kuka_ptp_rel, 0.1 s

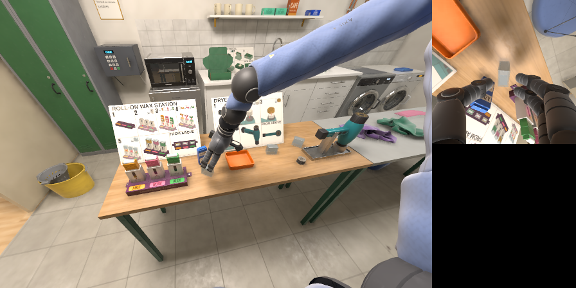R joints 131 35 -126 135 -45 4 39, 587 -62 100, 17 27 -95, -84 53 0, 43, tips 0 -34 177, 15 32 178, -15 32 178. Torso joints 553. Base. Head -8 39. Camera 139 -18 560, 77 -11 -63, -15 -99 0

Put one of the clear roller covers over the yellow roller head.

PTP_REL {A1 -1.24, A2 -0.59, A3 -0.09, A4 -0.35, A5 0.21, A6 -1.15, A7 -0.11}
GRIP(43.4)
